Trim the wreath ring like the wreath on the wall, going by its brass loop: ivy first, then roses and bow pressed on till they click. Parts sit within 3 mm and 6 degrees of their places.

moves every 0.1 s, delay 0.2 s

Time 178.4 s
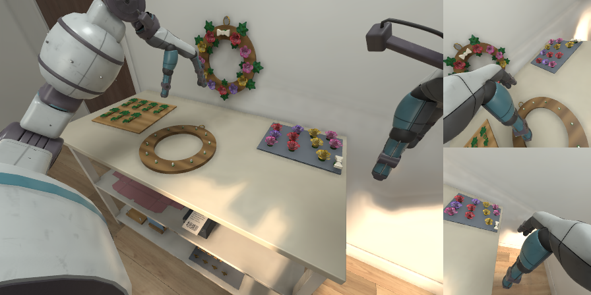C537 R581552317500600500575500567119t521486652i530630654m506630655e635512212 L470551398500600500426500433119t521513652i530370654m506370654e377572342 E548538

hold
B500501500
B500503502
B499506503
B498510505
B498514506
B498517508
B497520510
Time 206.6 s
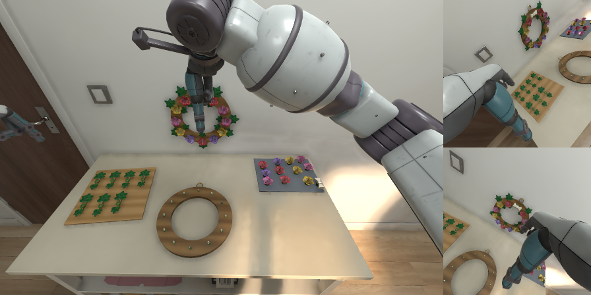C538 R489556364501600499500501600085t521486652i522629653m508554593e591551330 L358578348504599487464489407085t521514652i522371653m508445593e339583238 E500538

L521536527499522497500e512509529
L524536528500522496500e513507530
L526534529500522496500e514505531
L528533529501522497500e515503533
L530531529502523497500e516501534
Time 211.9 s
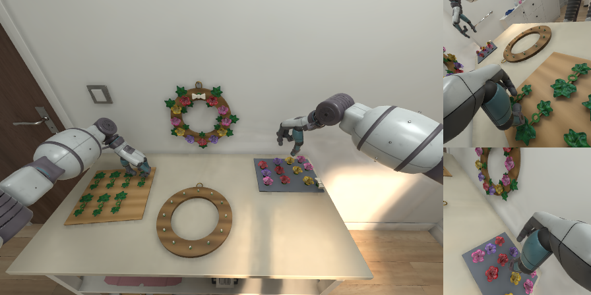C538 R572621406500600500454500589034t521520653i522595654m508554593e646571288 L404657400500600500402499519011t524465634i526422635m508445593e378586301 E500538

R500511500 Lt500499500i500501500
Lt500499499
Lt500499500i500498500m500500501
Li500499500
hold
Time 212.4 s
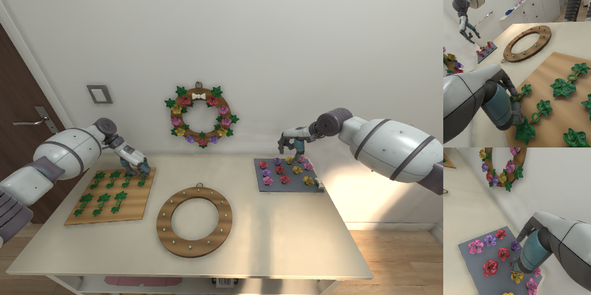C538 R575632407500600500449500586034t521520653i522595654m508554593e645575287 L404657400500600500402500519008t524463633i526423635m508445592e378586301 E500538

L502497499t500499500
L505492498
L508492497499499500500
L511500496499498500500
L509506496
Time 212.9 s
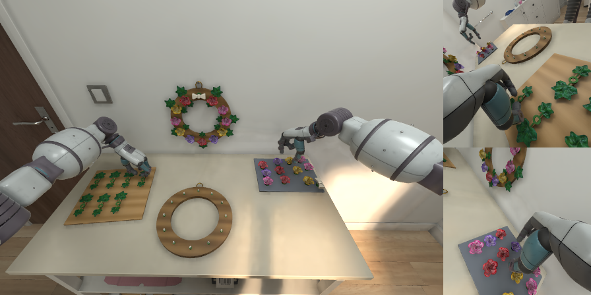C538 R575632407500600500450500586034t521520653i522595654m508554593e646575287 L405655399500600500402499519007t524461633i526422635m508445593e377585300 E500538

L505505498
hold
L500500500500500499500
R500500500
hold
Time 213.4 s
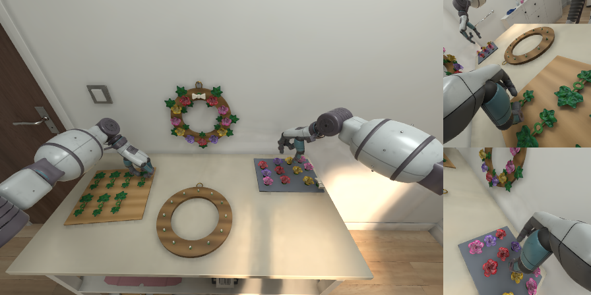C538 R575632407500600500450500586034t521520653i522595654m508554593e646575287 L409657398499600499402500518007t524461633i526422635m508445593e377587299 E500538

L500501500
L500505500
L499510500
L499513500
L500512500501499500500
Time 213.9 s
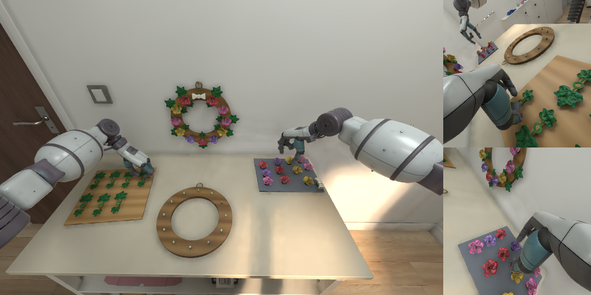C538 R575632407500600500450500586034t521520653i522595654m508554593e645575287 L408658398500600499402500518007t524461633i526422635m508445593e377587299 E500538

L500507500
hold
hold
hold
hold
